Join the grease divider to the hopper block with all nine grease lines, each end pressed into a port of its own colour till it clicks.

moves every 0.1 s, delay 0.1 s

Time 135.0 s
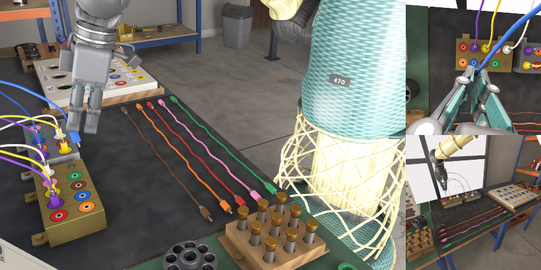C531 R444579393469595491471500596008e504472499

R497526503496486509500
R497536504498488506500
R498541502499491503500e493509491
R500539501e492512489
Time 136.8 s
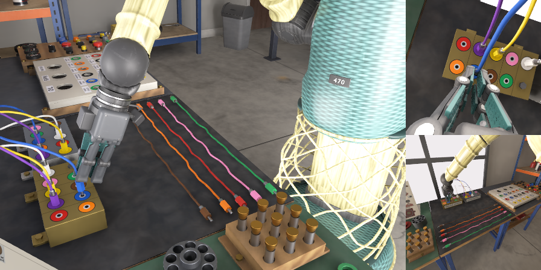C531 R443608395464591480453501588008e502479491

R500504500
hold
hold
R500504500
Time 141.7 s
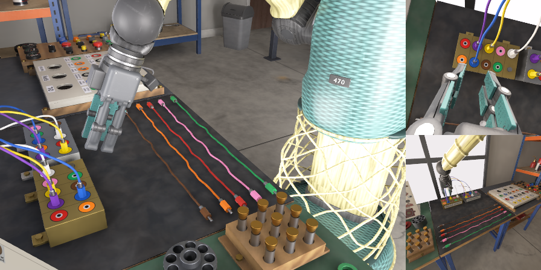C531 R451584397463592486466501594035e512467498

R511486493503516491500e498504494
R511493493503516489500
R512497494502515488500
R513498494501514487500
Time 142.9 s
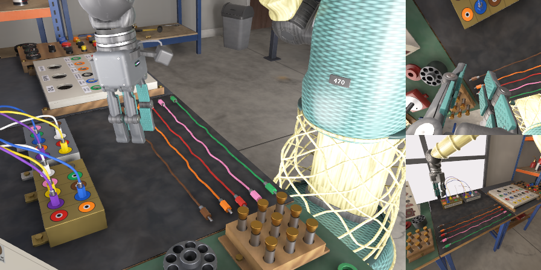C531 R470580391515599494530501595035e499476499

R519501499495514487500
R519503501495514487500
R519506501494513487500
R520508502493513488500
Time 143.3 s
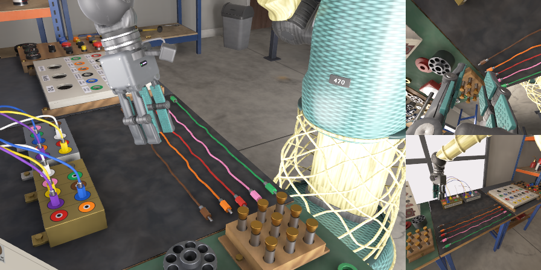C531 R478581391531593482549500587035e494477506

R520511502492513488500
R520514502491513488500
R519517503491513489500e476513527
R518520503491514490500
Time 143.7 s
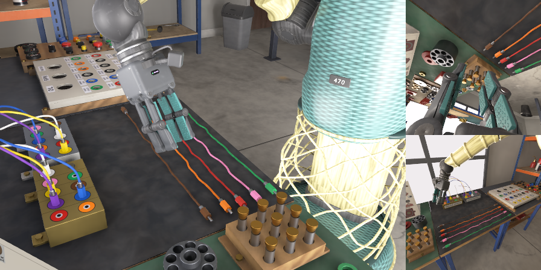C531 R487587392541584464565500576035e486481516

R518522504490514490500
R517525505489513490500
R515528505488512490500
R513531504488512491500
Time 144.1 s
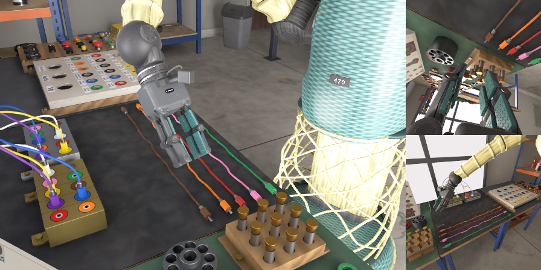C531 R494597393543571444579500561035e473491527

R512534505487511491500
R511533505486509491500
R507530505487507492500
R504526505488505494500e469572528
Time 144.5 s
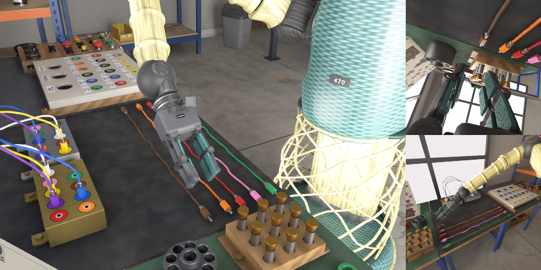C531 R498611395542553427587499550035e456519539

R503521503489502495500e476567525
R501519503490501495500e481565523
R499516502492500496500e487554519
R499511502495500498500e492541515
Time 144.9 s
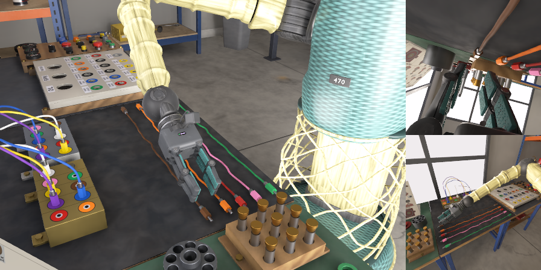C531 R499619396544540419588500547035e448544548

R500505501497500499500e496524509
Re499509502
hold
hold
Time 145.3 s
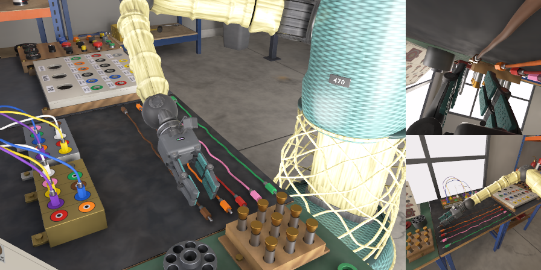C531 R499620396544537418588500547035e447549550

R500500499500502500484
R500501499500504500500
R500504499500504500500
R499507499500504500500
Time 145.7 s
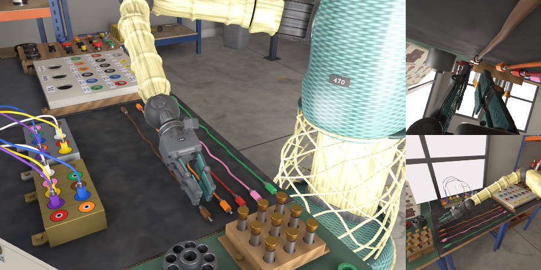C531 R498621396541537416590500544019e447551551

R500510500
R501511500
R501509500
R500506500
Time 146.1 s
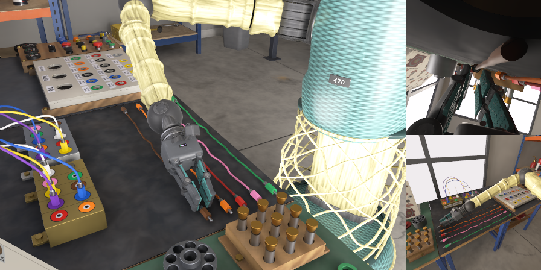C531 R498625396539537416591500542019e446556551

R500503500
hold
hold
R500502500501500501481
hold
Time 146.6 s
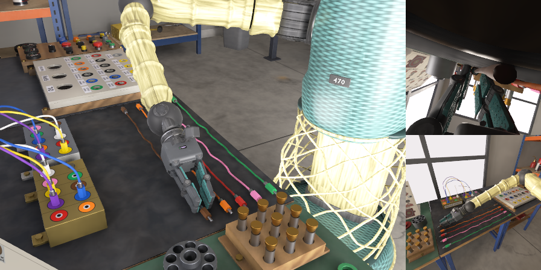C531 R498625396539537415591500542019e446556551

hold
hold
hold
hold
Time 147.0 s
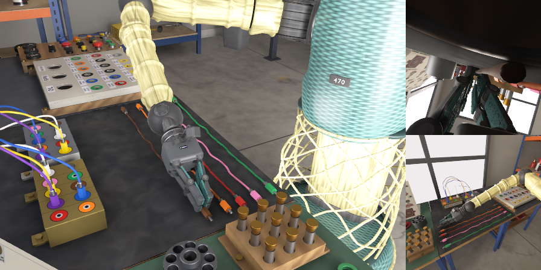C531 R499625396539537416591500542008e446556551

R499498499501500501500
R499490499504500502500
R499481499506499503500
R497478498507498503500
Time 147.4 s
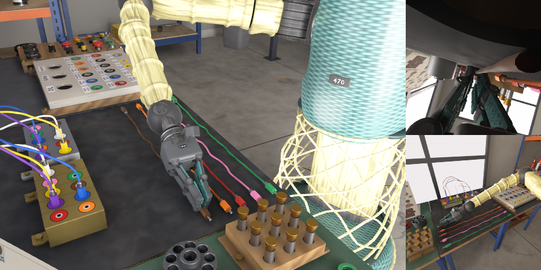C531 R498623396539540417591500542008e448545548

R495479498508497504500
R492479498509495504500
R490476498510494505500e527431475
R489474497510493506500e533431471
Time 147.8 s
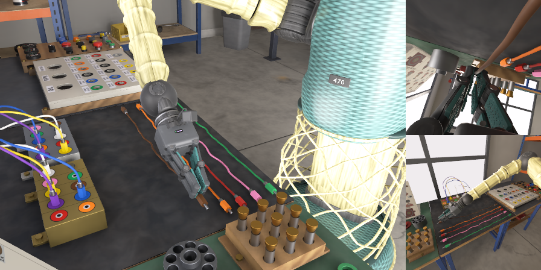C531 R496615395540550423589500546008e453525542

R486473497511491507500e538433468
R483472497512489508500e540440467
R481473497512487509500e539450467
R480473497512487509500e536460468
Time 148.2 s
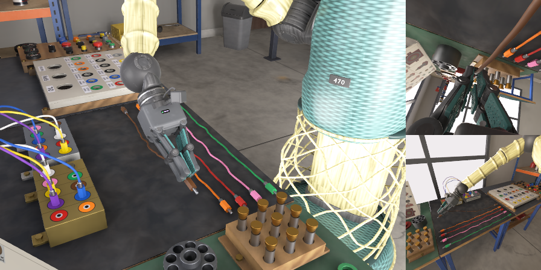C531 R489602394544566440580500559008e472494527

R478473497511487509500
R477474498510486510500
R477475499510486510500
R477475499510487511500
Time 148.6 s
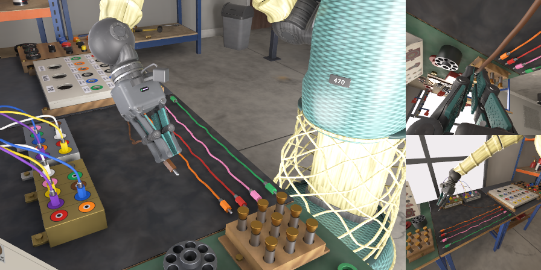C531 R479591394544580460567500574008e483483516

R477477499509487511500
R477480500508486511500
R477484500507486512500
R478487500507486512500
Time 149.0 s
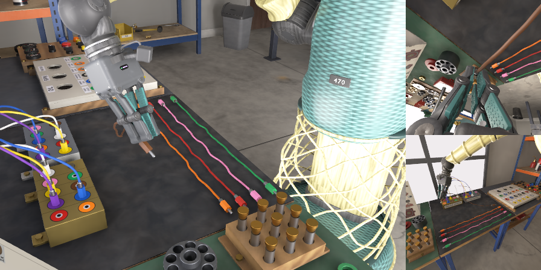C531 R469582394537590478551500586008e491479506

R479489501507486512500
R479492501506486513500
R479496502505486513500e510499486
R480498503504486513500e508499488
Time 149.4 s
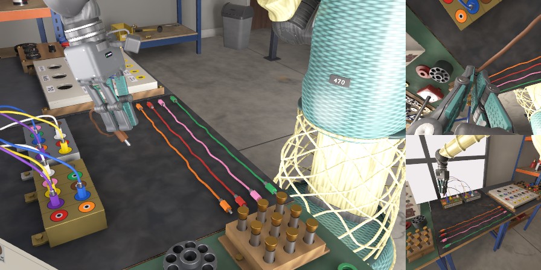C531 R459577394523597492533500594008e496478499

R480500503504486514500e509497490
R480500504503487514500
R482500504502487514500
R483500505502486514500
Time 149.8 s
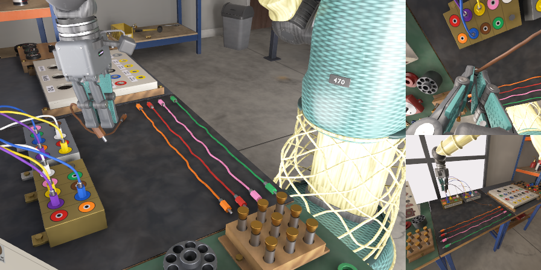C531 R450577396504600500514500599008e500476496

R485500505501486514500
R487500505500486514500
R489501506500486513500
R491501506499486513500
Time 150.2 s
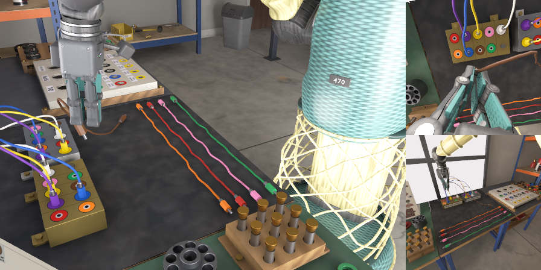C531 R444577398484599499493500600008e505472497

R491504505498486512500
R492508506498485511500
R493517506498484509500e497497510
R494527506498483507500
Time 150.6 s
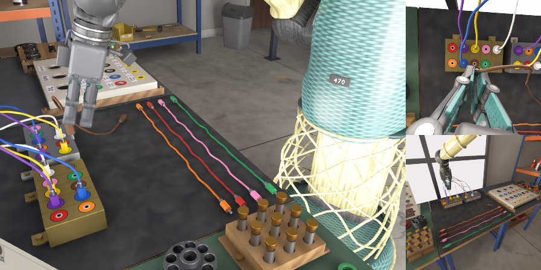C531 R440580401468595492471499596008e507469500

R495536505498486504500
R498541503499490501500
R500538501500494500500
R501531500
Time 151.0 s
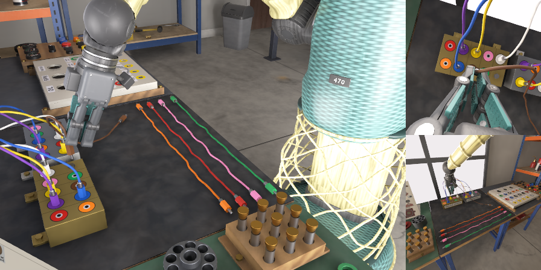C531 R438596403467593484454499589008e502473499

R501522500e496508491
R500514500e497506495
R500508501e499503497
Re500501499
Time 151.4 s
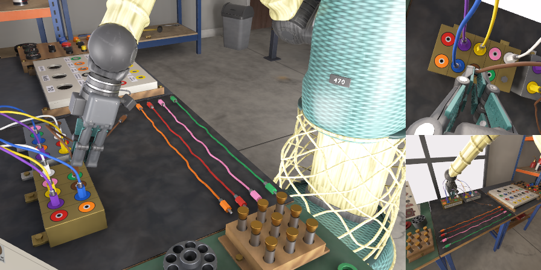C531 R438605403467593483453499588008e501476496

R501499500
hold
hold
hold
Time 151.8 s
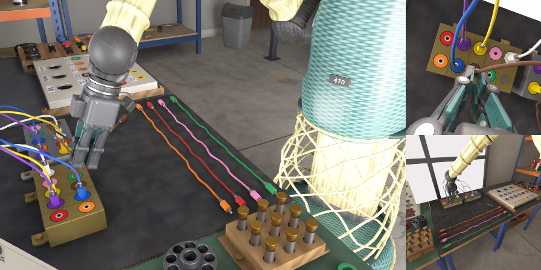C531 R438605403467593483453499588008e501476496

R500503500499500500500
R500506501499500499500
R500507501
R500506500
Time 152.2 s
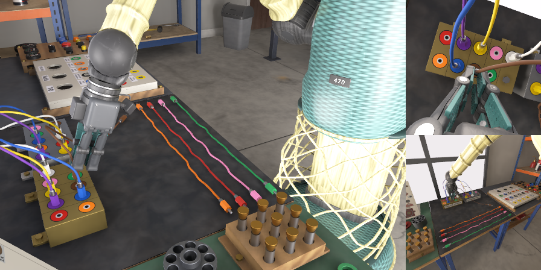C531 R438607403468593483453500588008e500477496

R500506500
R501506500
R501504500
hold
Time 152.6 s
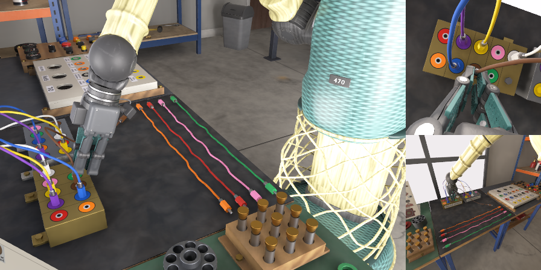C531 R438609403467593482453500588008e500478494

hold
R500504500
R500508500
R500510500
